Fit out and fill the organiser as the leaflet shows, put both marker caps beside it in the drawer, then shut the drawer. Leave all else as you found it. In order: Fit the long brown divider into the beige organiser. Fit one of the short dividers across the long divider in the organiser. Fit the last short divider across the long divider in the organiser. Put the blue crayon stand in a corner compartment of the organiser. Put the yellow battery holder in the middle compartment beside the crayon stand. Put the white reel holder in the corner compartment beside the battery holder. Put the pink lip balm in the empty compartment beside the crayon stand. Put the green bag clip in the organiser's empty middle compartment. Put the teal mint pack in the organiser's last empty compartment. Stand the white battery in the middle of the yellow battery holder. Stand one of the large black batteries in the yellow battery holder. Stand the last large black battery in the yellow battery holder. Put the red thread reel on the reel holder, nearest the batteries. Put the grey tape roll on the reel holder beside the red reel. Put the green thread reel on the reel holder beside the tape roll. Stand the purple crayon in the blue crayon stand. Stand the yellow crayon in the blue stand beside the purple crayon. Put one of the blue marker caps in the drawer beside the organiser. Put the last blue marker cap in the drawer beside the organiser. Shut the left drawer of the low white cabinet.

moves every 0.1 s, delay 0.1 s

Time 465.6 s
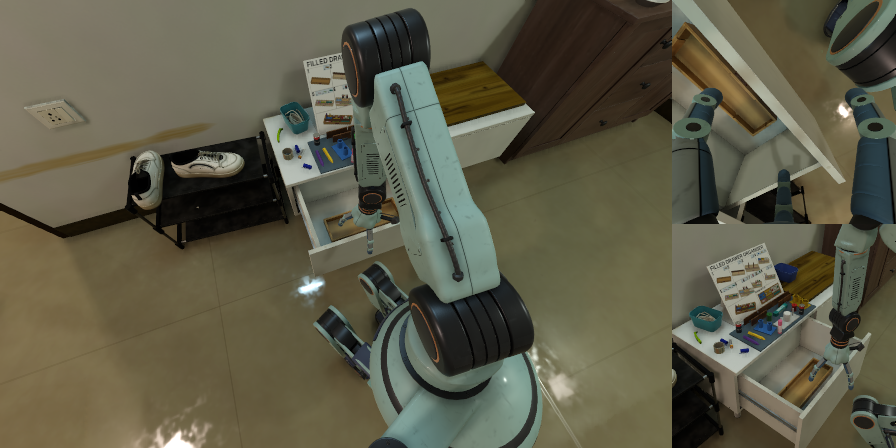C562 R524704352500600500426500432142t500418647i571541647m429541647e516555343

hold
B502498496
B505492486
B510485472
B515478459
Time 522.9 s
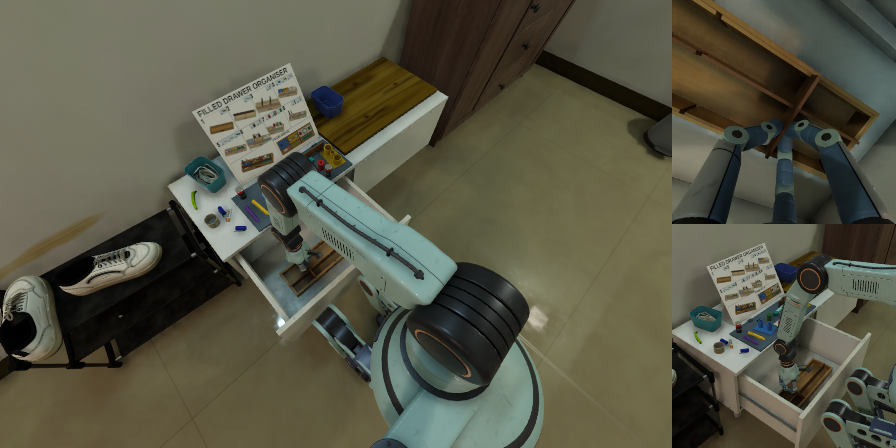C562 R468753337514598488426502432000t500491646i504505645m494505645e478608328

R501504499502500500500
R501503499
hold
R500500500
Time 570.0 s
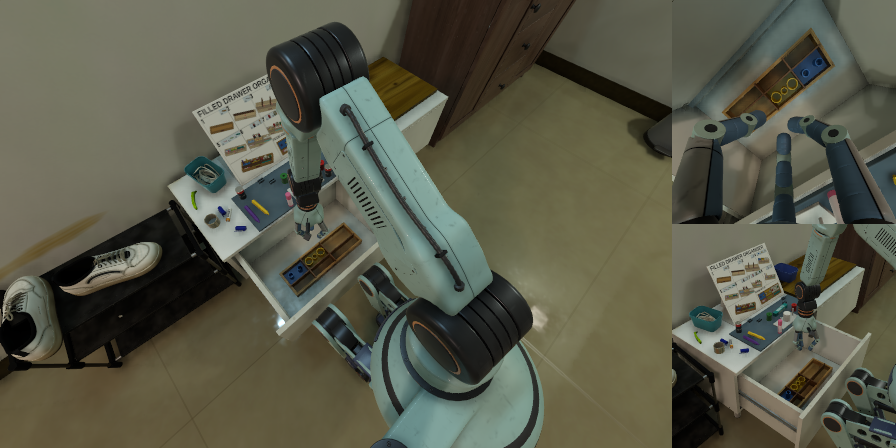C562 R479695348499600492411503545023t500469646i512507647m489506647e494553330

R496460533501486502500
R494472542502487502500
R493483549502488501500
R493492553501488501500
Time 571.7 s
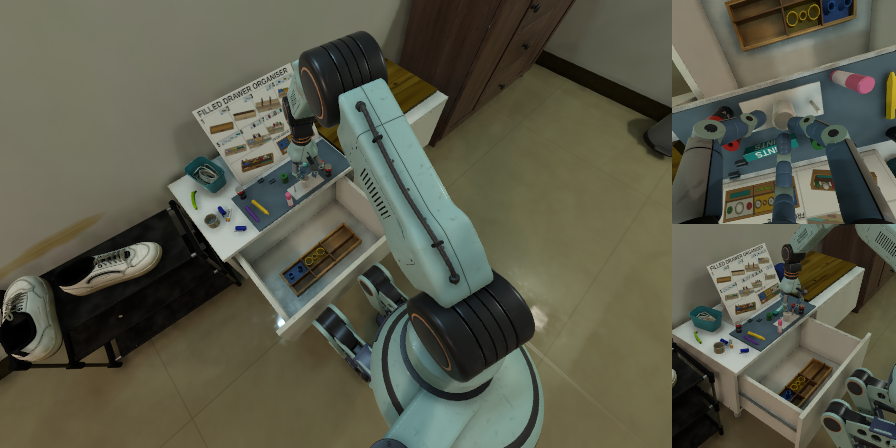C562 R473680395496600496400496505023t500469646i512507647m489506647e502560339

hold
hold
hold
hold
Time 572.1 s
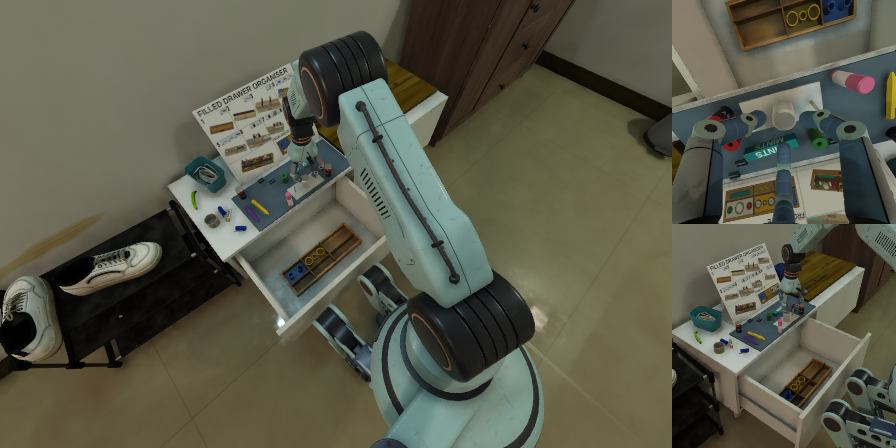C562 R473680395496600496400496505045t500469646i526515647m474515647e502560339

hold
R500502500
R499506500
R499511501499499500500
R499515501
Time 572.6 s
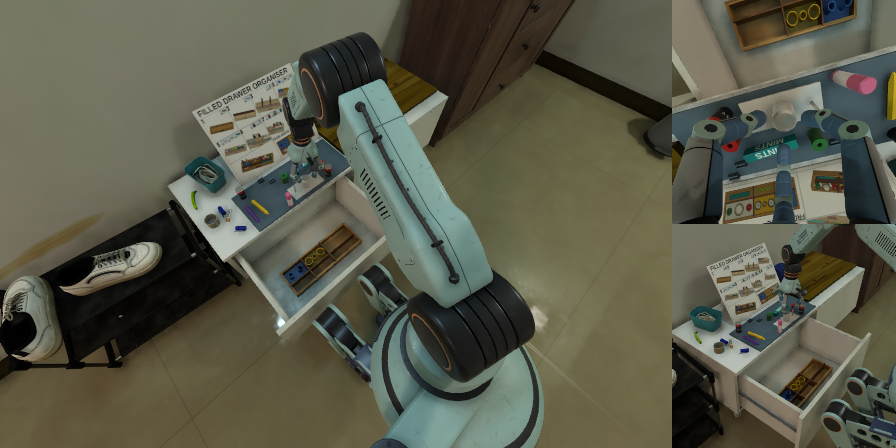C562 R473682395496600496400496505047t500468646i527515647m473516647e502561339

R500515500
R500511500
R500506501
R500503500
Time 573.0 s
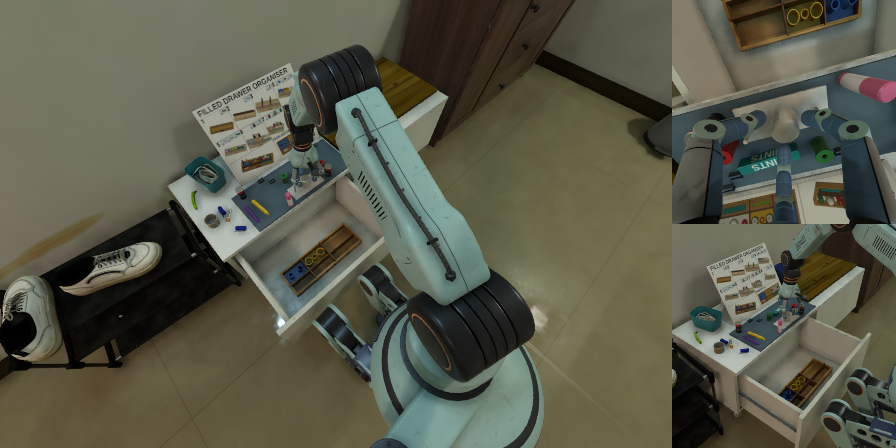C562 R473687395496600495400496504047t500468646i527515647m473516647e501565341

hold
hold
R500501500t500505500i495497500m505497500
hold
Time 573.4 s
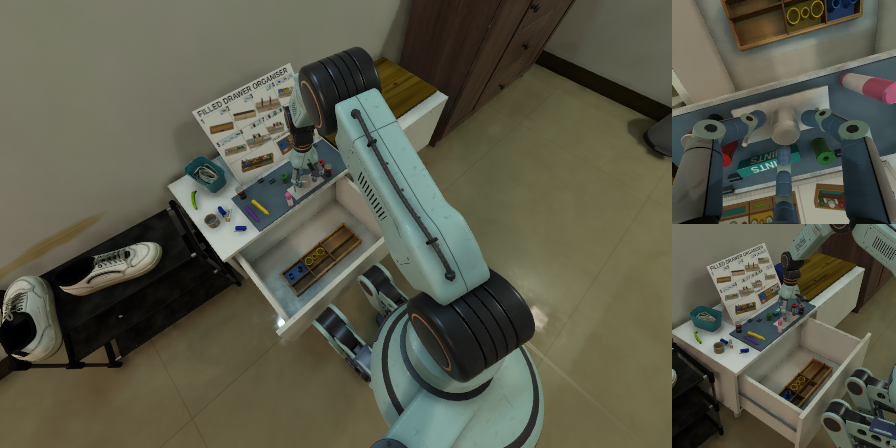C562 R473688395496600496400496504046t500469646i527515647m473515647e501566341

Rt500505500i495497500m505497500
Rt500505500i495497499m505497499
Rt500504500i495497499m505497499
Rt500504500i495497500m505497500
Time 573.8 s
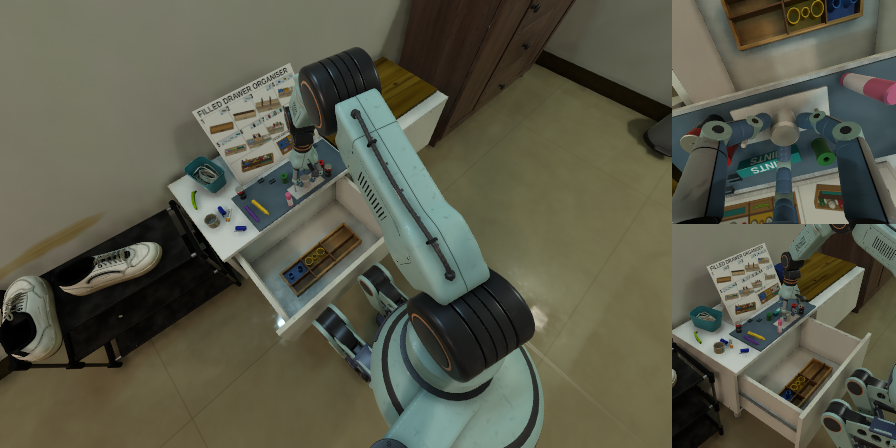C562 R473688395496600496400496504032t500476646i521512647m479512647e501566341

Rt500503499i496498498m505498498
Rt500510495i487493493m514493493
R500501500t500517492i478488487m522488487
Rt500519491i476487486m523486486
hold
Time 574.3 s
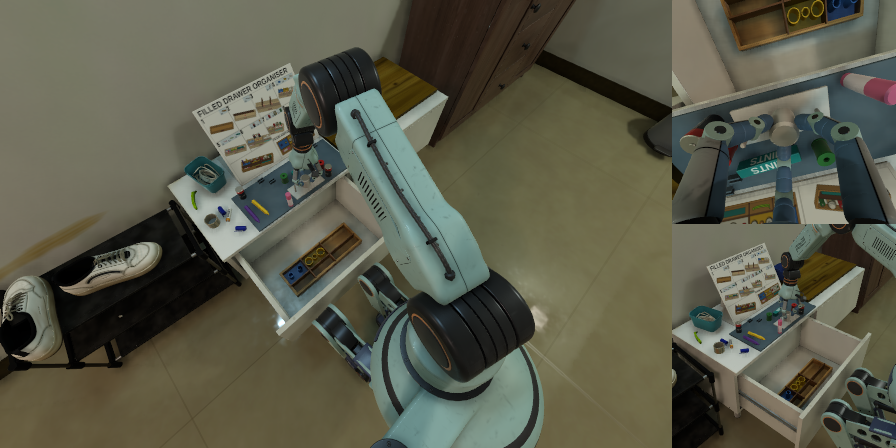C562 R473689395496600496400496504028t500478646i519511646m481511646e501566341

Ri477487487
hold
hold
R503494497
R508488492
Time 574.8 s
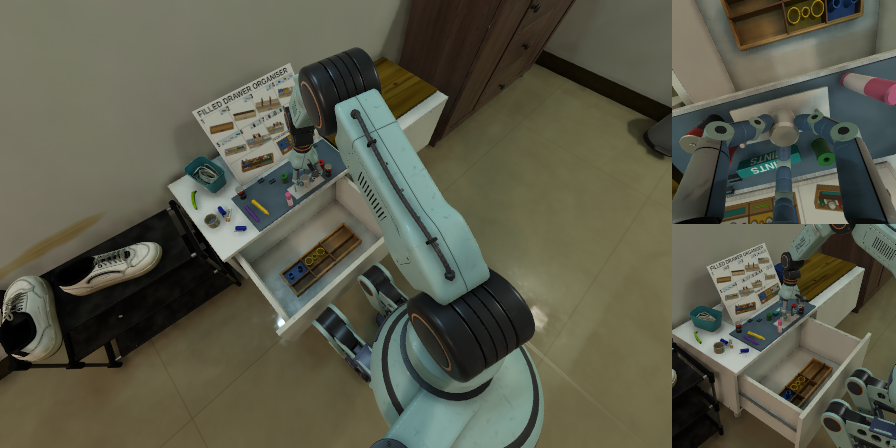C562 R473688395496600496400496504028t500478646i519511646m481511646e501566341

R518489482
R528493473
R534496467
R536500463
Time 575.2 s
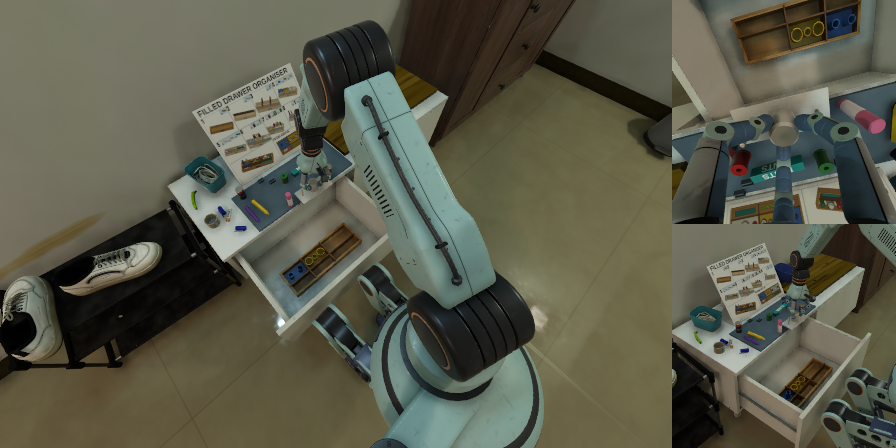C562 R482684386495600496400495504028t500478646i518511646m481510646e504556338

R537508463
R534518466
R527532473
R519544481500501499500
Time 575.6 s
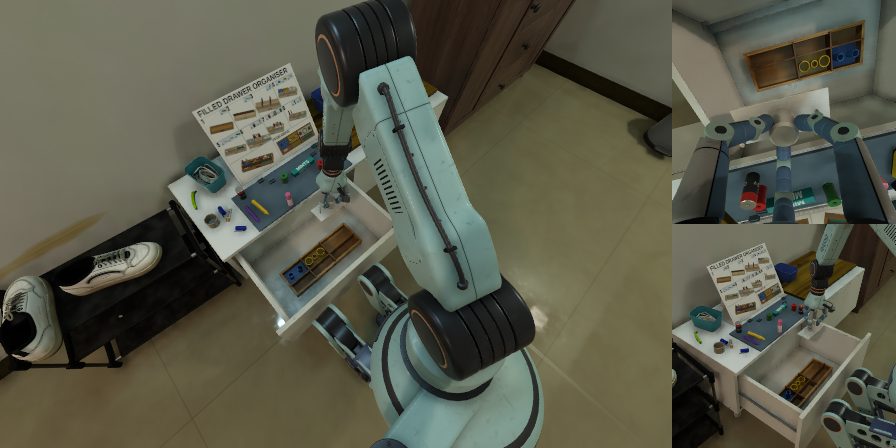C562 R497690371495600496400495504028t500478646i518511646m481510646e508549336

R510550490
R504553496i478486487m523488487
R501555499
R500555500500500500500
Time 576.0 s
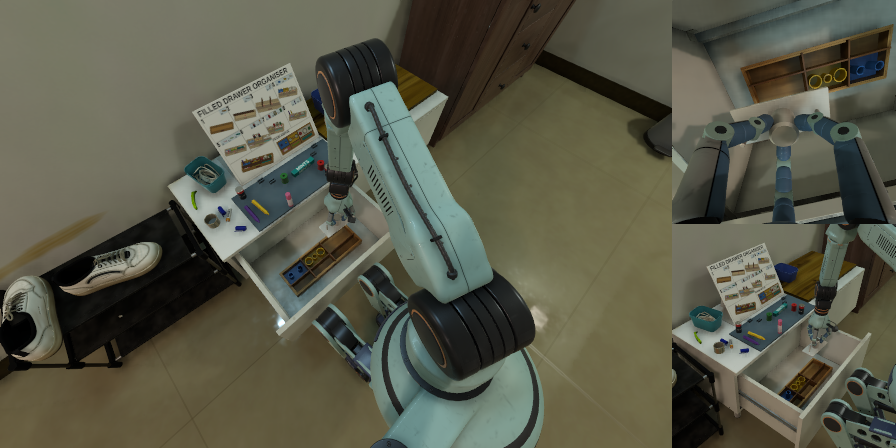C562 R501713367496600496400496505028t500478646i519511646m481511646e507564343

R499552500
R499550500
R500537501
R500524501
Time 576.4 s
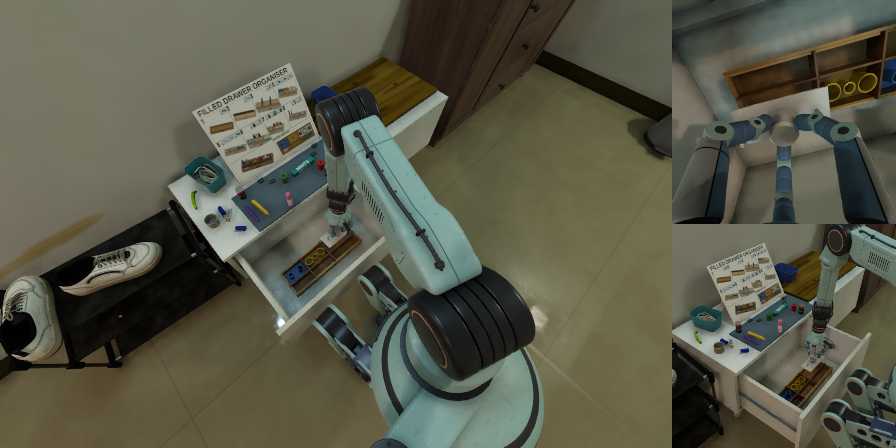C562 R501735367496600495400496505028t500478646i519511646m481511646e506586348

R499511501
R499503500
hold
hold
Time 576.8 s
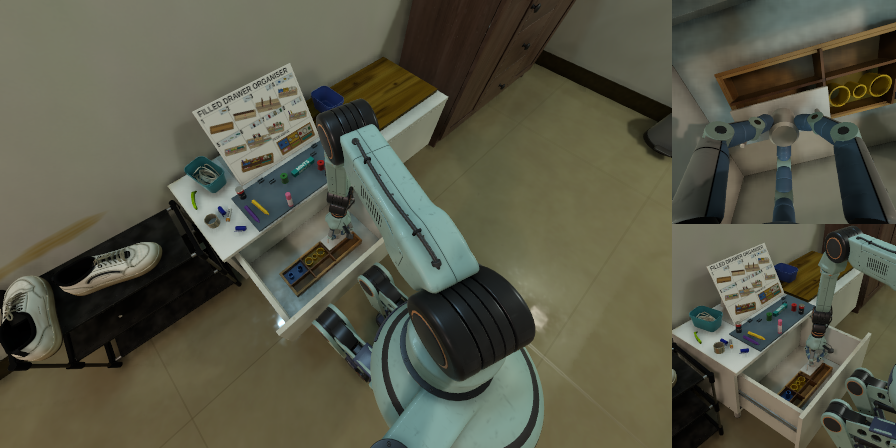C562 R501739367496600495400496505028t500478646i519511646m481511646e505593349

hold
R500500501500500499500
R499501501499500499500
R499502501498500499500
R499502501498500498500
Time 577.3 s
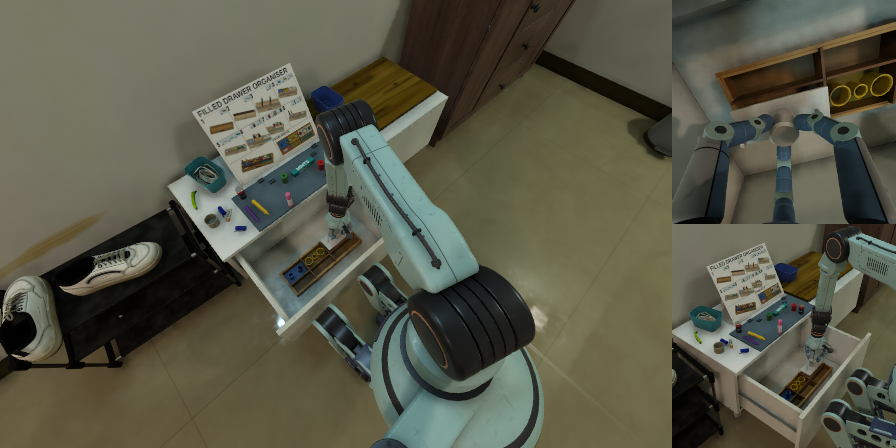C562 R501740367497600495400497505028t500478646i519511646m481511646e505593348

R499503501498500498500
R498504502497500497500
R499505501498500497500
R500504501
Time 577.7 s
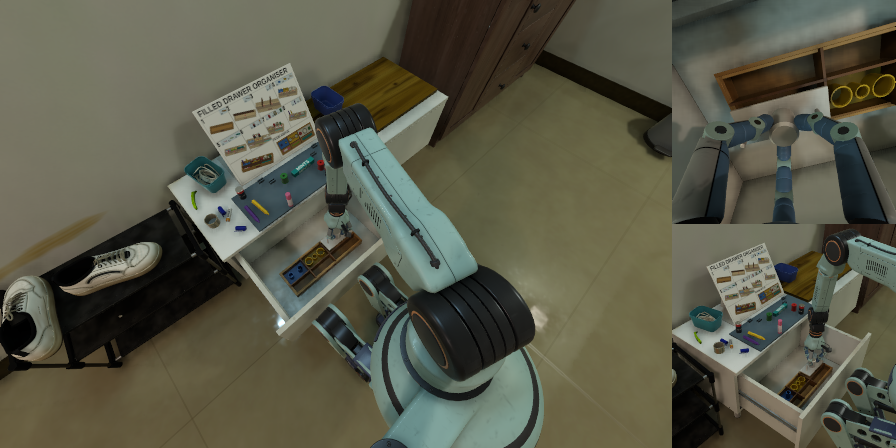C562 R500741368500600491400501505028t500478646i519511646m481511646e505596348

R500504501
R500505500
R500505499
R500503498
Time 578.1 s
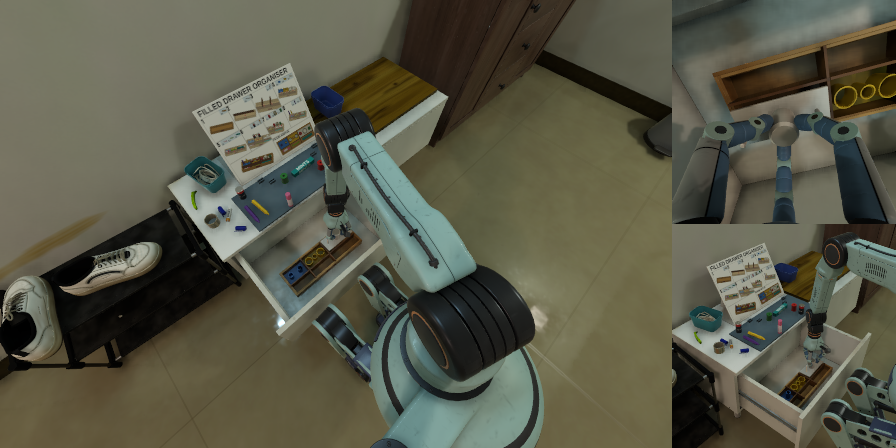C562 R500743368501600491400502505028t500478646i519511646m481511646e504598348

R500502498i478486487m522486486
R500502498
R500503499
R500503500
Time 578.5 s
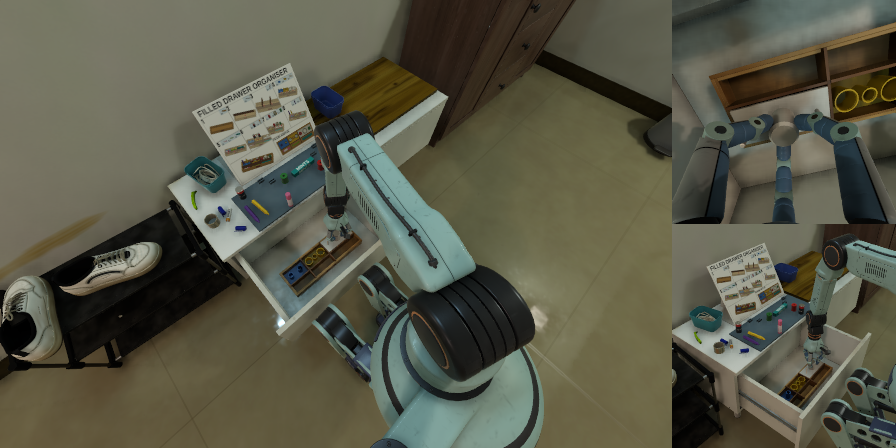C562 R500744367501600491400502505028t500478646i519510646m481510646e504599348

R500504500
R500505500
R500505500
R500504500
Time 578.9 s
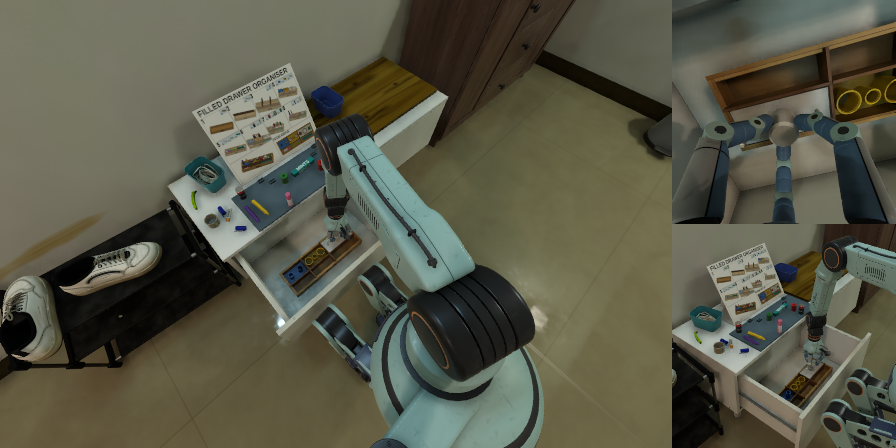C562 R500746367501600491400502505028t500478646i519510646m481510646e504601348

R500504500
R500504500
R500505500
R500505501
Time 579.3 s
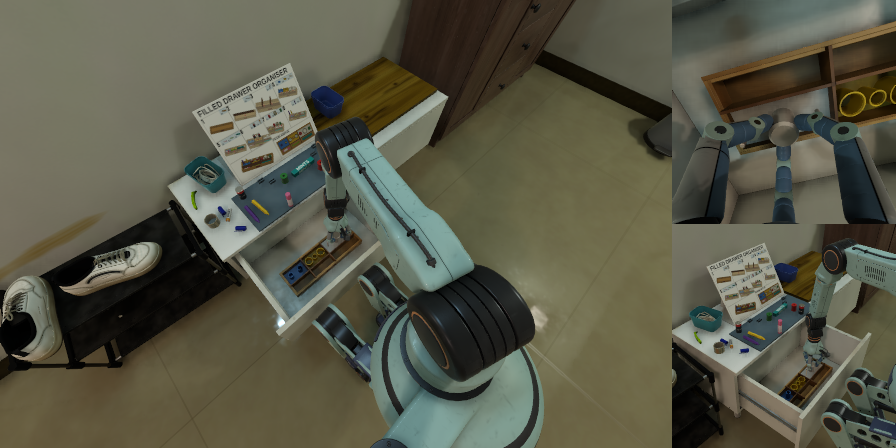C562 R500748367501600491400502505028t500478646i519510646m481510646e504603348

R500505501
R500504500
R500503500
hold
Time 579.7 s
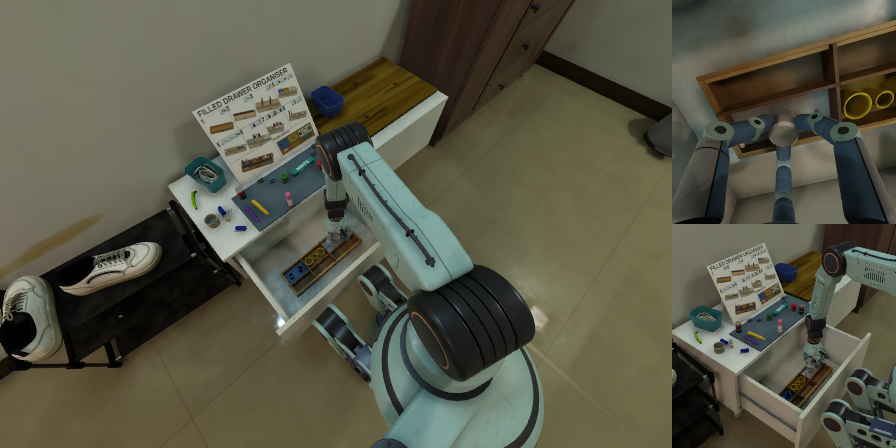C562 R500750367501600491400502505028t500478646i519510646m481510646e504605348

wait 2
Rt500509496i489493494m512493494
R500499500t500499500i499500500m501500500
Rt500498500i502501500m498501500
Rt500498500i502501500m498501500
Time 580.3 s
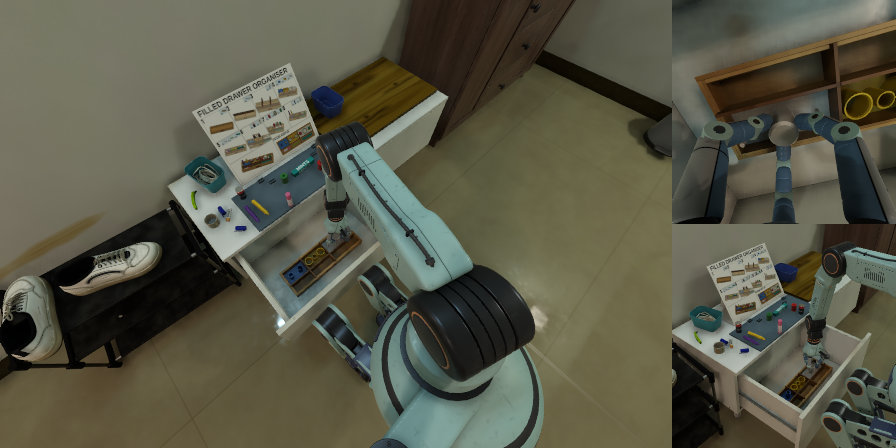C562 R500751367501600491400502505030t500476646i520511646m480511646e504605348

hold
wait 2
Rt500498500i501501500m498501500
hold
Rt500499500i502501500m498501500
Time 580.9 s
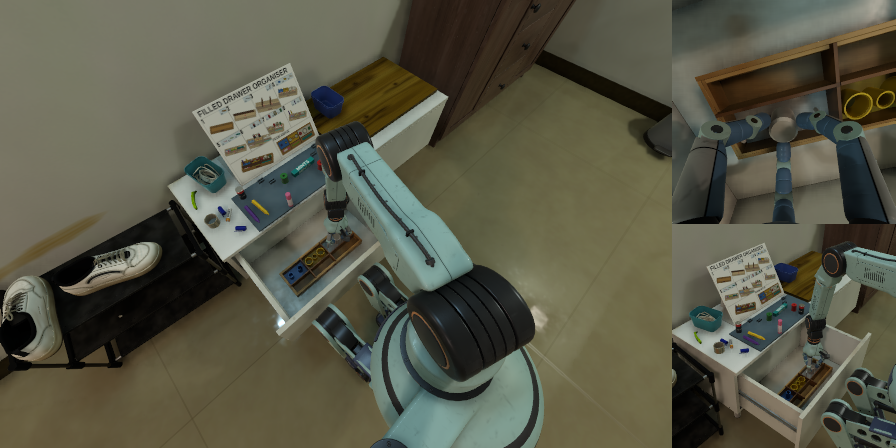C562 R500750367501600491400502505036t500473646i522512646m478512646e504605348

Rt500499500i502501500m498501500
Ri502501500m498501500
hold
Ri501501500m499501500
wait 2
R500493500t500499500
R500483500
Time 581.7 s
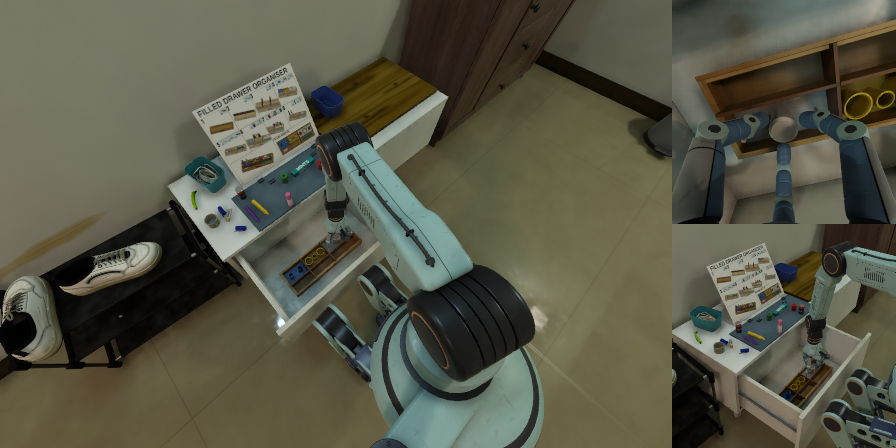C562 R500750367501600491400502505041t500472646i525514646m475514646e504605348

R500469500499499499500
R500459500498498498500
R500451501497497497500
R500450500497497497500
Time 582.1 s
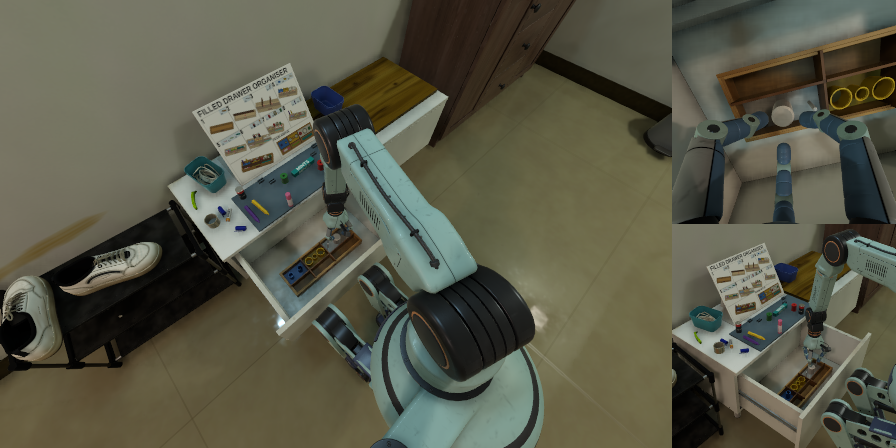C562 R500738367503599490400503503042t500471646i525514646m475514646e504593348

R499449500497497497500
R499449500497496497500
R500449501497496497500
R500449501496497497500
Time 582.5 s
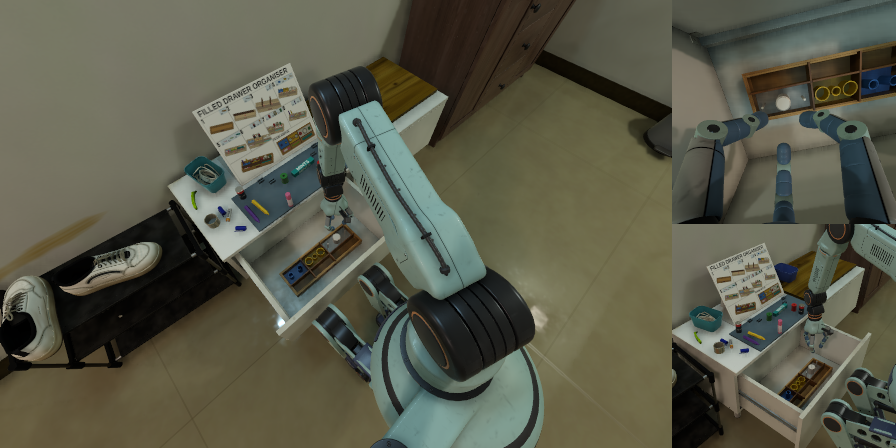C562 R500716367507599487400507498042t500471646i525514646m475514646e504573344

R499448501496497497500
R497449500496496497500
R493450501496496497500
R489452502496496497500
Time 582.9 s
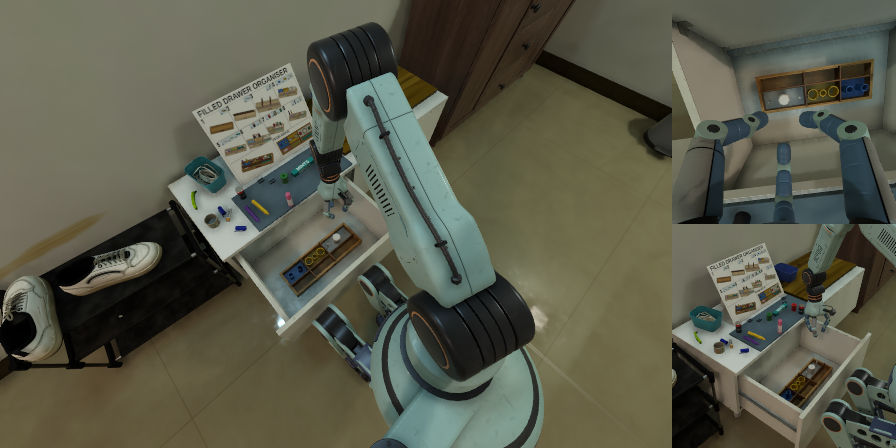C562 R500693367512598483401511492042t500471646i525514646m475514646e505556338

R480454504496496497500
R471460506496496497500
R460471508496496497500
R454484508495496497500
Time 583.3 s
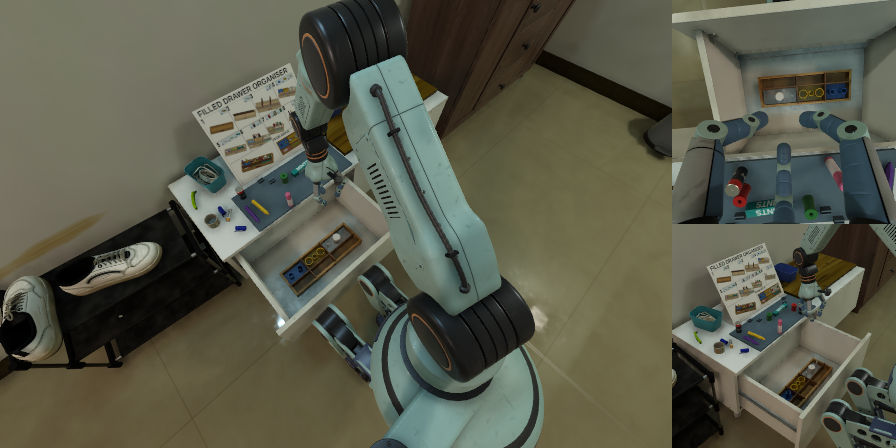C562 R492673369517596479402514486042t500471646i525514646m475514646e504546331

R450494509496496497500
R450501509497497498500
R453508508496497498500
R459513507496497498500
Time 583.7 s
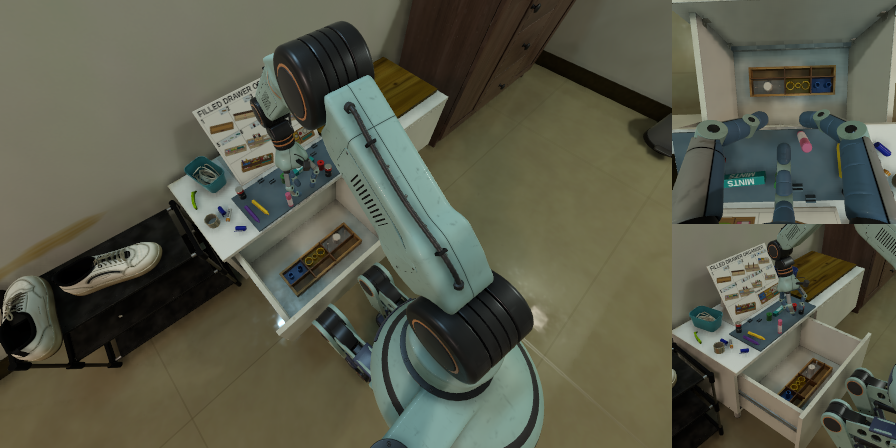C562 R471668373523594475404518480042t500471646i525514646m475514646e495556332

R475516504498498499500
R492516501
R500511501
hold
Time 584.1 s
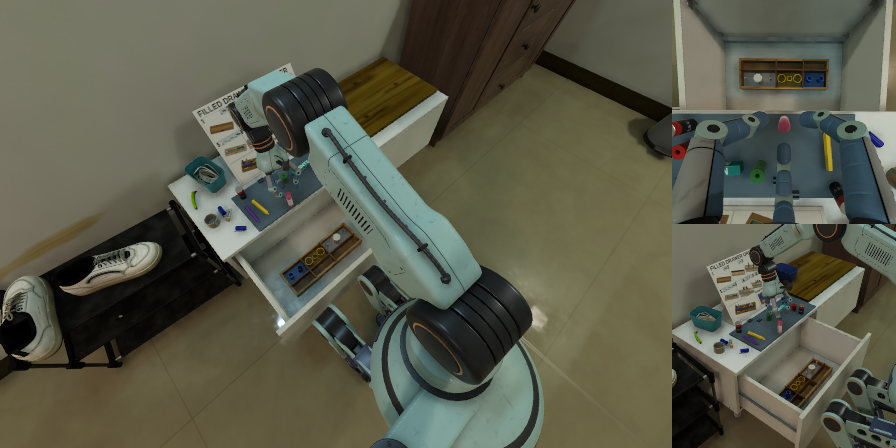C562 R460674374526592472405519476042t500471646i525514646m475514646e488570334

hold
hold
hold
R499507500t500504500i496498500m504498500
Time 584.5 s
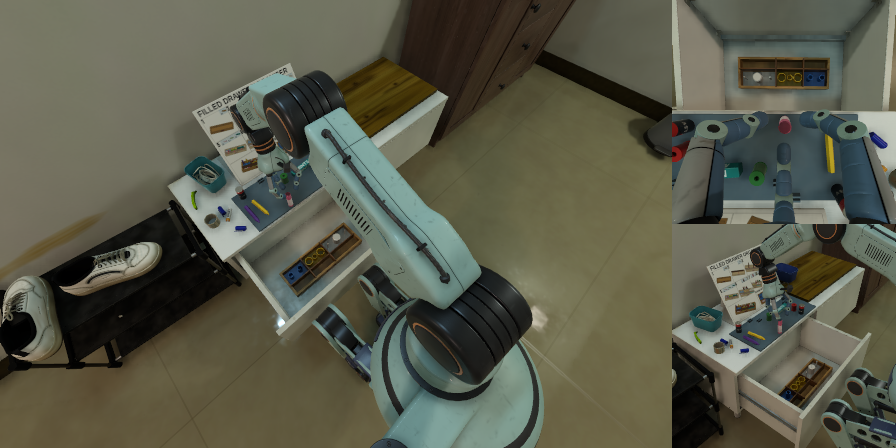C562 R460676375525593472405519476042t500471646i525514646m475514646e488571334

R499515501500499500500
R499517501t500501500i499500500m501500500
R499514500t500504499i495497498m505497498
R500509499t500499500i501500500m499500500
